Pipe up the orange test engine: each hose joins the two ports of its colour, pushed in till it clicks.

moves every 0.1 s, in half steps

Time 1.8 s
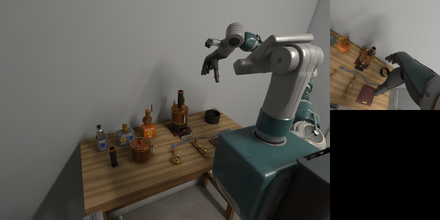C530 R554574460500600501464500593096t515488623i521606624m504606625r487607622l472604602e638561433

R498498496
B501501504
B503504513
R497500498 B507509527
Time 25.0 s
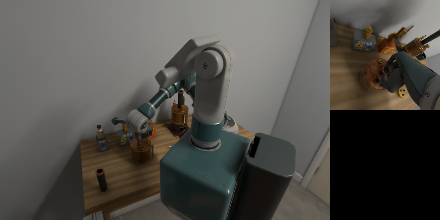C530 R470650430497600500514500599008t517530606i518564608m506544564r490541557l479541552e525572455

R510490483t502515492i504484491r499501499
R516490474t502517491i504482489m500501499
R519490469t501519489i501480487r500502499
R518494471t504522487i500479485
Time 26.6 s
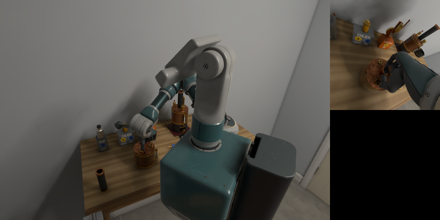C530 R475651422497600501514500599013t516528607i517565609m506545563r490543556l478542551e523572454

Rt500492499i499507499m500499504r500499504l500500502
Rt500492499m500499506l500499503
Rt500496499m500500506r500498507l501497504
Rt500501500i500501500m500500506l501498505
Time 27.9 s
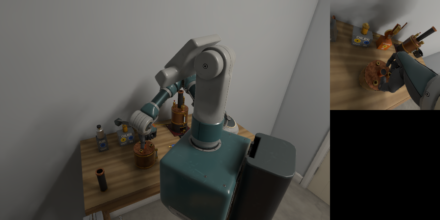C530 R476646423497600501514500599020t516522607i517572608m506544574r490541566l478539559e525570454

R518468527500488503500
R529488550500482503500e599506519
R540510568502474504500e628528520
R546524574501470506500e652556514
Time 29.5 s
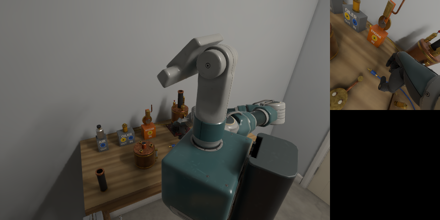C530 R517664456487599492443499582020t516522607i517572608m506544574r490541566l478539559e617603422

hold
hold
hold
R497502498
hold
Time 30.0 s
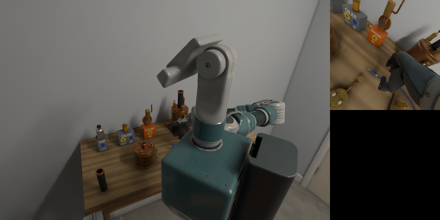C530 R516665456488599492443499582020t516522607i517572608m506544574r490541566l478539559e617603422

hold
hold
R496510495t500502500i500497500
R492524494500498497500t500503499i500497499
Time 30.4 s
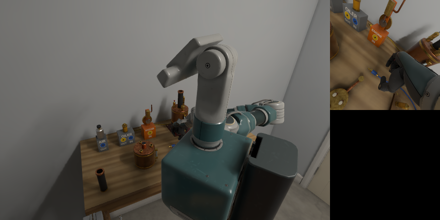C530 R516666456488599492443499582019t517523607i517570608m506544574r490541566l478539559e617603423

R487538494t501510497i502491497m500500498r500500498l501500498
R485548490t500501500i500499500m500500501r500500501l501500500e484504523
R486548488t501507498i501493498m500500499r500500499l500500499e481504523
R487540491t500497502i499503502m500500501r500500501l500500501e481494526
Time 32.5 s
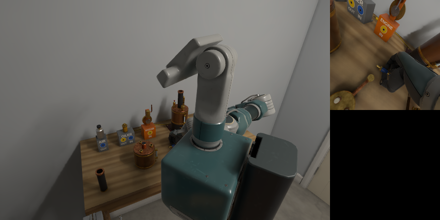C530 R512680453489599492442500582002t517534606i518557607m507544573r490541565l479539559e609600432

R500494500t504528480i506475479l501500497
R499482502t504526482i506476481m500500497r500500497
R497460505500502500500t504527482i506474481m500500497r500500497l501501497
R493440510500504500500m500500497
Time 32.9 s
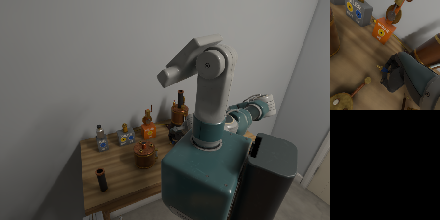C530 R512674455489599492443500582000t517536605i519558607m507544569r491540561l479540555e611600431

R484420513500508500500i506474480m500500497r500500497l500500498e501504496
R471408514500514500500t505525482i506473479m500500497l500500498e489506512
R455406508500520500500m500500497r499500497l500500498e463498538
R443410501500524500500e442490557
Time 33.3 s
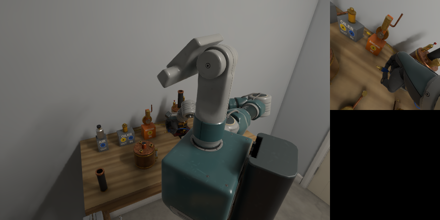C530 R505654457488599493454500589000t517537605i519558607m507544565r490540558l479540553e608600434

R435414495500524500500m500501497r500501498l500501499
R428424491500524500500
R418448481498526499500
R406472473498530499500i506473478r499501499l500501499
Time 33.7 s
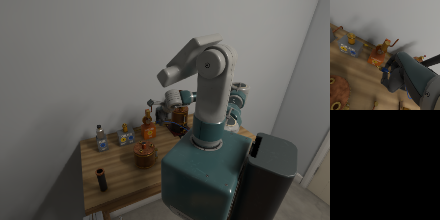C530 R489640455487599495472501596000t517537605i519558607m507545563r490541557l479541552e587593450

R398490467500534500500
R396500463501536498500
R396504460501536498500r500501499
R397504459500536500500e336474504
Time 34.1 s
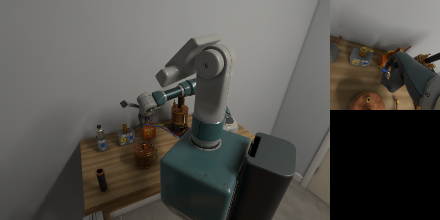C530 R466640448487599499498501600000t517537605i519558607m507545563r490542556l478542551e551584460

R397506459499536502500e344484488
R396504460502536501500e351492475
R400508461500536500500e359490461
R406514460500538500500e372472449
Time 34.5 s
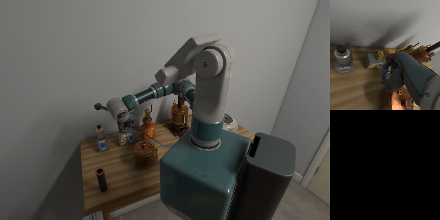C530 R444642440488599503526501597000t517537605i519558607m507545563r490543556l478542551e518581454

R423526463500542500500e385472441
R439538464500544500500e402486441
R454552468500548500500e415520447
R462560471500550500500e422532447
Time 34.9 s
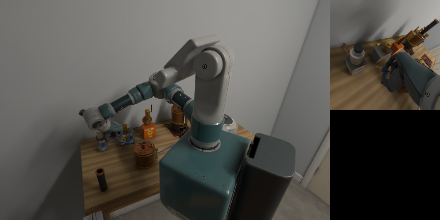C530 R432652434489599507558500582000t517537605i519558607m507545563r490543556l478542551e496579442

R465564473500550500500e429534445
R465560477500550500500e436544445
R464556482500548500500
R466552488500544500500
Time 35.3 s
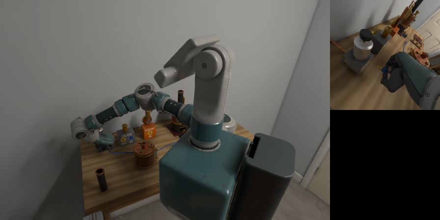C530 R424663430492599510581500559000t517537605i519558607m507545563r490543556l478542551e482588430

R473540493500534500500
R482526497500522500500
R492510497502510501500
R500502497
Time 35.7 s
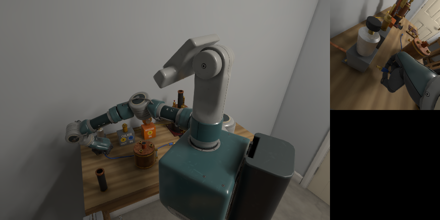C530 R420669430494599512590500543000t517537605i519558607m507545563r490543556l478542551e476596423

hold
hold
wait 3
R504496498
Rt507525483r500501500
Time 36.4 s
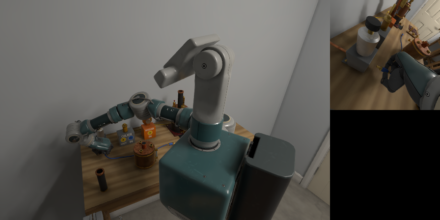C530 R420669430494599512590500543000t517537605i519558607m507545563r490543556l478542551e476596423

hold
hold
hold
hold
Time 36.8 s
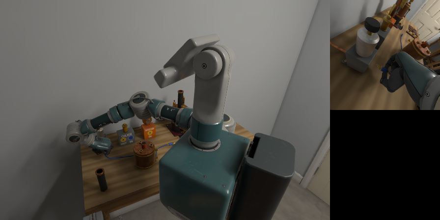C530 R420669430494599512590500543000t518536605i519558607m507545563r490543556l478542551e477596423

R499500504
R496500509500498500500
R496500512500496500500
R496498512500496500500
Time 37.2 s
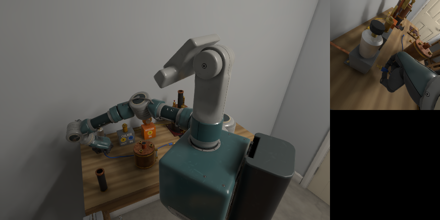C530 R420669432494599512589500545000t519536605i519558607m507545563r490543556l478542551e476596423

R496498512
R496498509
R497500505
R498498503
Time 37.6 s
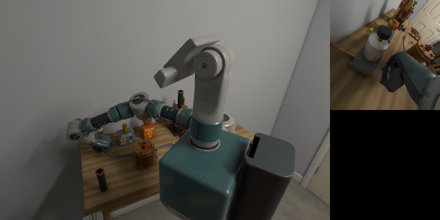C530 R418669435494599512589500545000t519536605i519558607m507545563r490543556l478542551e476596423

R497494500
R496490499
R494488498
R493488500
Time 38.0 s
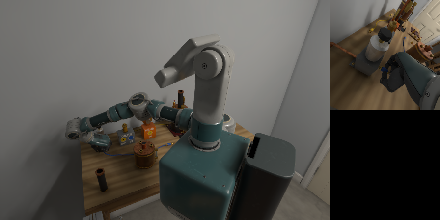C530 R417668435494599512589500545000t519536605i519558607m507545563r490543556l478542551e475596422

R496494502
R499500504
R503504507
R501504508
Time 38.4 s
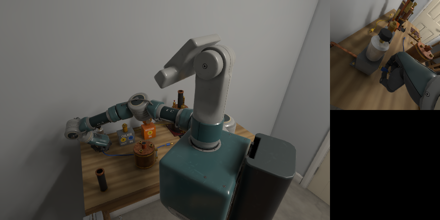C530 R417668435494599511589500546000t520536605i518558607m507545563r490543556l478542551e475596421

hold
hold
hold
R500498510
R497498515
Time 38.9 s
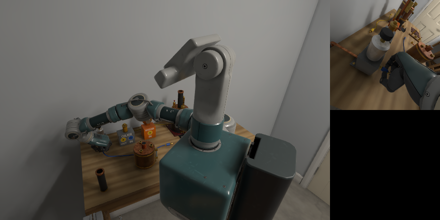C530 R417669435494599512589500546000t519536605i519558607m507545563r490543556l478542551e475597421

R494498518
R494496518
R499496512
R501498506t504526481i507473479
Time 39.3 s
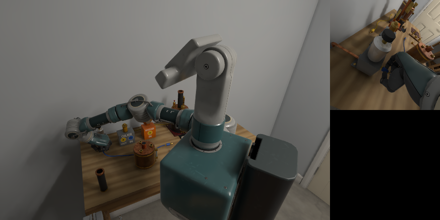C530 R417669436494599512589500546000t518537605i518558607m507545563r490543556l478542551e475597421

R502498504
hold
hold
hold
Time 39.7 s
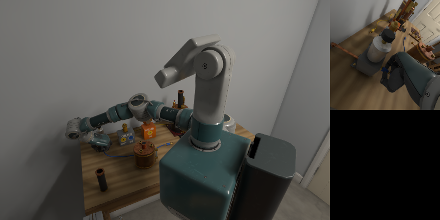C530 R417669436494599512589500545000t517537605i518558607m507545563r490543556l478542551e475597421

Rt503520487i505478485
Rt501507496i502491496
Rt500499500i500499500
Ri500501500
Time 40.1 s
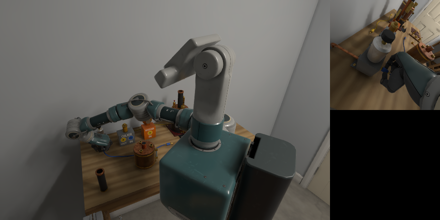C530 R417669436494599512589500545002t517535606i518559608m507545563r490543556l478542551e475597422

Rt500499499i499501499
Ri500500499
R501498498
R505496489500506500500t500499500
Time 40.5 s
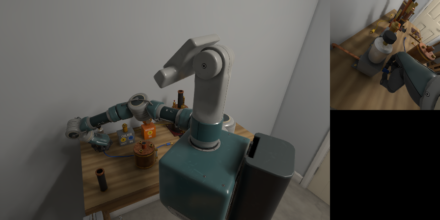C530 R417669437494599512589500545004t517534605i518561608m507545563r490543556l478542551e475597422

R508496481501512498500t501499500i500499499
R511496478501512498500
R509496480500512500500
R506496487t500501500
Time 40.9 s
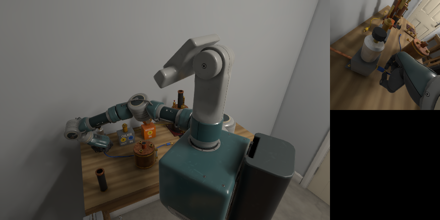C530 R419668433495599513593500537004t518533605i518560607m507545563r490543556l478542551e475597421

Rt500500501i500501500m500499505r500498503l500499504
Rm500498507r500499503l500499503
Rm500498507r500498506l501498506
Rt500502501i500498501m500500507r500498508l501498506
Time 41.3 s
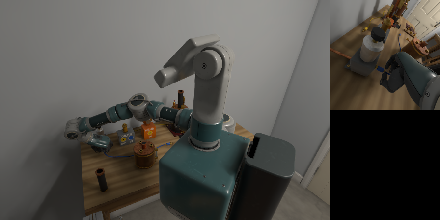C530 R419668433495599513593500537003t518533606i518561607m507543570r490541561l478539556e475597421

R500498500t500504501i501496501
R499498502i501495500l500500502
R497498500t500501500i501495500
Rt500502498i500495497
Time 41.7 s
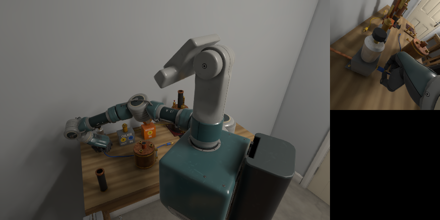C530 R418668433495599512593500537000t518536607i519558609m507543574r490540566l478539559e475597421

R496498502t502514490i503484489m500500498r500501498l500501498
R495498507t504525482i506476480m500500497r500500497l501500497
R491498516t504528478i507474476m500500497r500500497l501501497
R488496528t504527479i507473477m500500497r500500497l501501498
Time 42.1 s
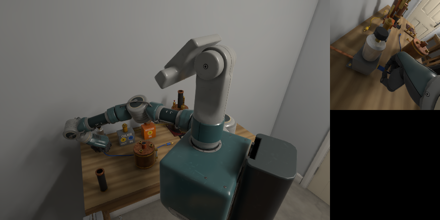C530 R417668433496599512593500537000t518539606i518557608m507543571r490540563l479540556e474598419

R485494536t504527478m500500497r500500497l501500498
R485494541t504526478i507471476m500500497r500500497l500500498
R486498544m500500497r500500497l500500498
R488500545
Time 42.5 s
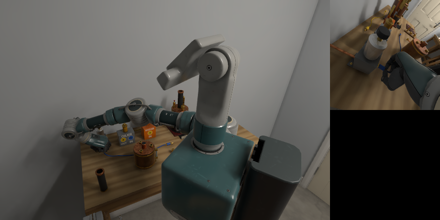C530 R416668434496599512593500537000t517542606i518560609m507544567r490540560l479540554e472600416

R489498546t505524477i508468475m500500497r500501497l500501498
R491496537
R491496540
Rm500501498r500501499l500501499
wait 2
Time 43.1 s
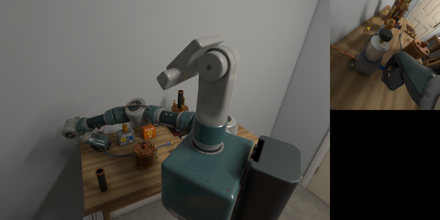C530 R416668434496599511593500537000t517543606i518561608m507544563r490541557l478542552e472600416

R499496526r499501499l500500499
R504496512
R508496503
R512496496
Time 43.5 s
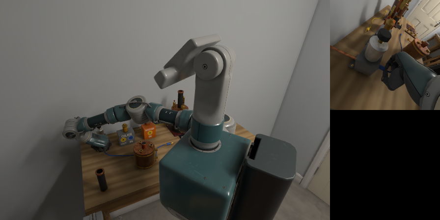C530 R417668434495599512593500537000t517542606i518560608m507545563r490542556l478542551e474598419

R511496495
hold
hold
Rt505527475r500501500
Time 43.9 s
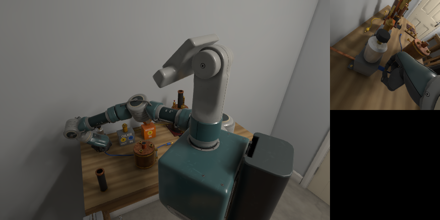C530 R417668434495599513593500537000t518540607i518557608m507545563r490542556l478542551e475597421

hold
hold
R505496493
Rt505527476i507472479
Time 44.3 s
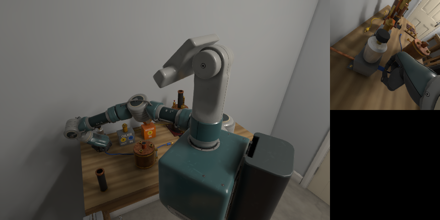C530 R418668434495599512593500537000t518541607i519556607m507545563r490543556l478542551e475597421

Rt503520483i505479485m500500502r500499502l500499501
R503498492t500501494i501496496m500499507r500498506l501498505
Rt499488499i499510500m500498508l500499506
Rt499486500i498514501m499500505r500499507l501499507
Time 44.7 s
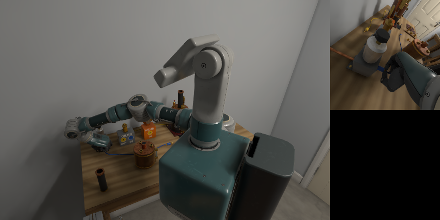C530 R418668434495599512593500537000t518537605i519557606m507543569r490541561l478540555e475597421

Rt499486502i498514502m499500502r500499505
Rt500494500i499505500m500501504r500499503
Rt500499500
hold
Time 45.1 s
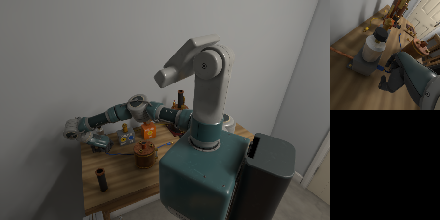C530 R418668433495599513593500537017t517525607i517569607m506544573r490540566l479539559e475597420

Rt500501500
hold
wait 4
R502490497
R503480495
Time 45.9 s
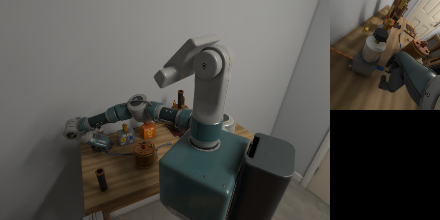C530 R418667434495599513593500537016t517526607i517569607m507544575r490540566l479539559e475597420

R507462490500502500500
R515448486500506500500
R537442489499516502500
R558442497497528500500e537460548
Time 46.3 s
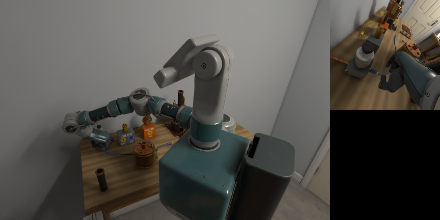C530 R422658432495599513595501531016t517526607i517569607m507544575r490540566l479539559e478590426

R579448509497540500500e553450557
R592454516496548502500e566436559
R599456519496554502500e578438560
R601458520496556502500e586456561
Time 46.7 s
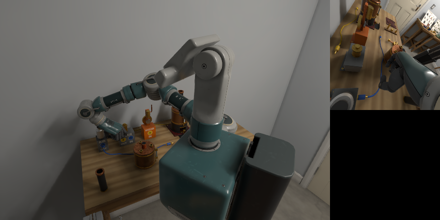C530 R440648435497599512600503498016t517526607i517569607m507544575r490540566l479539559e492577439

R597462519498556503500e595472560
R592470519498556503500e597482554
R583482517499558502500
R574492516499558502500
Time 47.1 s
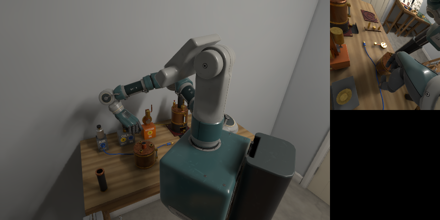C530 R460642439498599511590506458016t517526607i517569607m507544575r490540566l479539559e513572450

R567500513499558502500
R564506513499558502500
R563508515500556500500
R563506515502556501500
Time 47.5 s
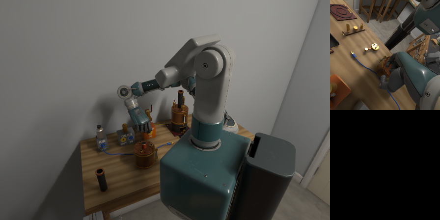C530 R473643443501599511568507427016t517526607i517569607m507544575r490540566l479539559e532574457

R563508515500556503500
R564516516500556503500
R564532523503552502500
R561550528503546502500
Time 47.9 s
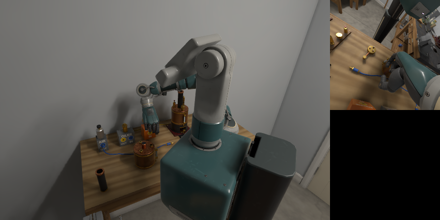C530 R487646447503599511532509406016t517526607i517569607m507544575r490540566l479539559e554579459

R558564532503540502500
R556566532503534502500e569548493
R541552525503524502500
R528534515503516502500
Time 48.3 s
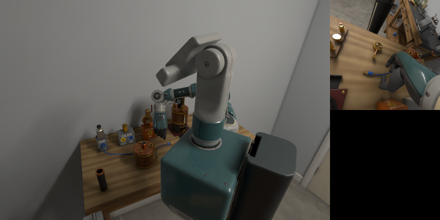C530 R500660454505599511503511401016t517526607i517569607m507544575r490540566l479539559e568588457

R511516505502508501500
R503504500
hold
hold
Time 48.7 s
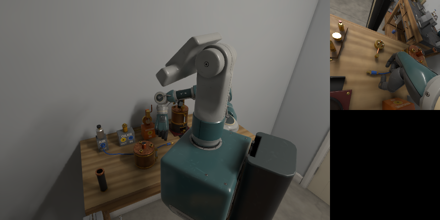C530 R501663456505599512499512401016t517526607i517569607m507544575r490540566l479539559e570589457

R504508498
R507522497502498501500
R511540498502496501500
R513550499502496501500
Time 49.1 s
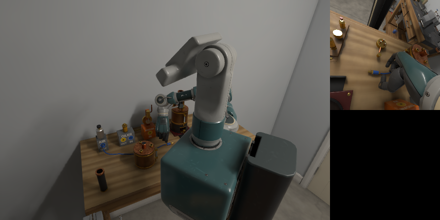C530 R502667456504599512501512401016t517526607i517569607m507544575r490540566l479539559e570590457

R510550503
R509542501502498501500
R507532500
R504522501
